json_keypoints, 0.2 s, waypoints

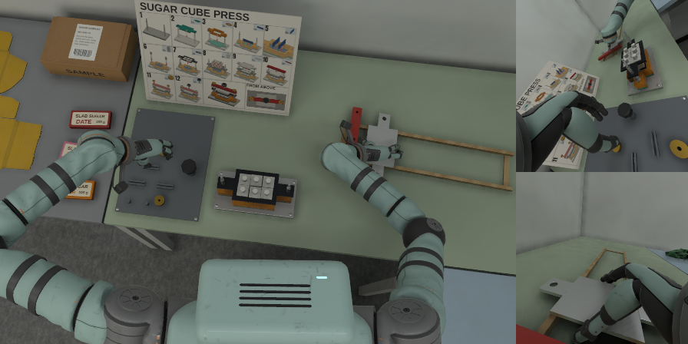R 554 -306 12, 56 -30 -77, -27 -95 17, 81, tips 13 -12 103, 17 84 106, 3 91 104. L 438 287 144, 0 0 -100, -58 82 0, 36, tips 13 -15 104, 20 -64 105, 5 -64 105. Base. Camera 83 21 1234, 29 1 -96, 4 -100 0
{"right": {"points": [486.1, -270.2, 104.8, 567.6, -258.4, 4.1, 540.1, -353.7, 20.8], "thumb": [12.5, -11.8, 102.5], "index": [17.2, 83.8, 105.9], "middle": [3.0, 90.8, 104.5]}, "left": {"points": [438.0, 286.4, 264.0, 422.0, 309.9, 144.1, 454.4, 263.8, 143.9], "thumb": [12.6, -14.9, 104.4], "index": [20.3, -63.8, 104.9], "middle": [5.4, -63.8, 105.0]}, "base": [0.0, 0.0, 0.000]}

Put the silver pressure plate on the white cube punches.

{"right": {"points": [486.1, -270.3, 104.8, 566.4, -262.7, 4.9, 541.4, -349.4, 20.1], "thumb": [12.6, -7.1, 103.4], "index": [17.8, 80.7, 105.6], "middle": [3.0, 79.2, 105.3]}, "left": {"points": [438.1, 286.4, 264.0, 421.8, 310.1, 144.1, 454.6, 263.6, 143.9], "thumb": [12.7, -14.1, 104.4], "index": [20.3, -64.3, 104.7], "middle": [5.4, -63.9, 104.9]}, "base": [0.2, -0.2, 0.000]}
